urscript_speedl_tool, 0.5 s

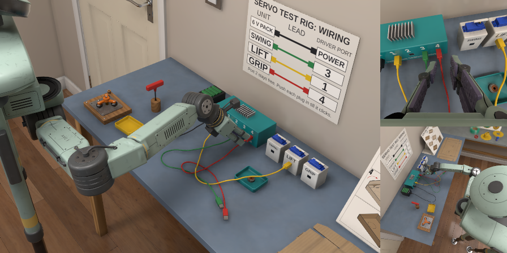R 162 931 1135, 56 74 36, 49 5 -87, 28. Base. Camera 1013, 0 62 78, 100 0 0

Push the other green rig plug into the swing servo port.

speedl(in_tool([-0.064, 0.061, -0.074, -0.59, -0.29, 0.83]), a=5)
rq_move(195)
set_base([0.000, 0.000, 0.000])
